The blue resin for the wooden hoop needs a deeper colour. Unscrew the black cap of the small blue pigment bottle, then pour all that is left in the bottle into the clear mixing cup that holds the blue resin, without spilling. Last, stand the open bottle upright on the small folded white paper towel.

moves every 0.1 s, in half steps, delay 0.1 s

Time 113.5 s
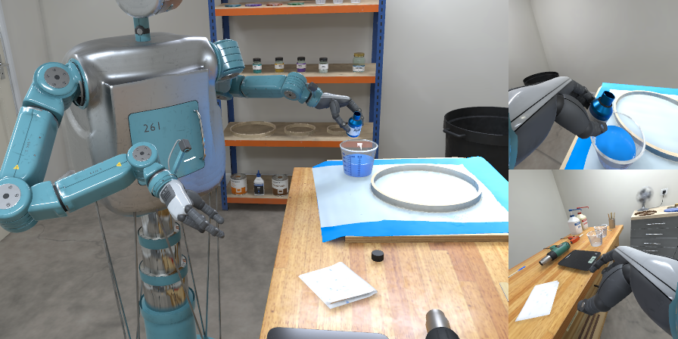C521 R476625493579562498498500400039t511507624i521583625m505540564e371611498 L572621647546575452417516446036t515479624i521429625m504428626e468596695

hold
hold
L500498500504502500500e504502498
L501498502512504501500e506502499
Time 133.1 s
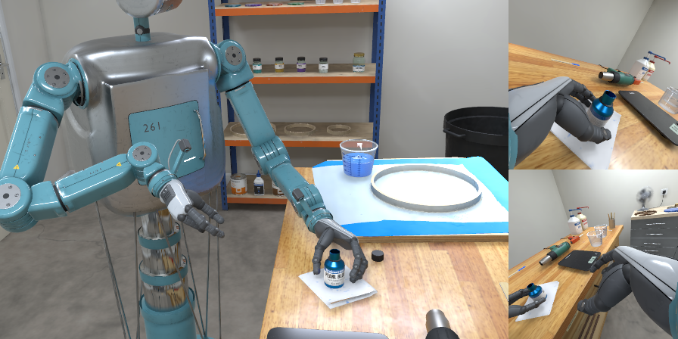C521 R476625493579562498498500400039t511507624i521583625m505540564e371611498 L537654493472544415405501531063t515493625i521414626m504415626e506631611

hold
L502496505
L504490514
L509476525
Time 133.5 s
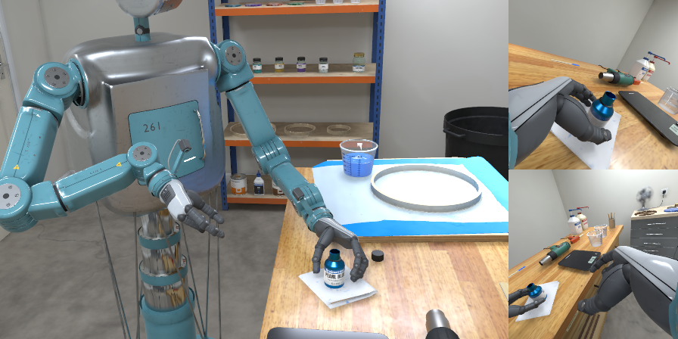C521 R476625493579562498498500400039t511507624i521583625m505540564e371611498 L537654494472544415405501531065t515493625i521414626m504414626e507631612

L513458534
L514440542
L514426542
L511418535
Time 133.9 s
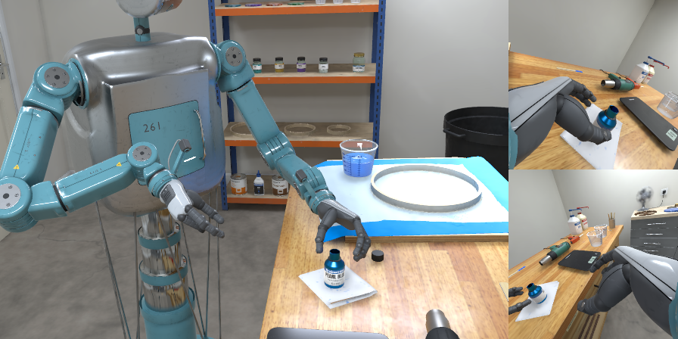C521 R476625493579562498498500400039t511507624i521583625m505540564e371611498 L540643502472544414405501531065t515493625i521414626m504414626e511630619

L508416527e540478526
L507418521
L506426515
L504442509
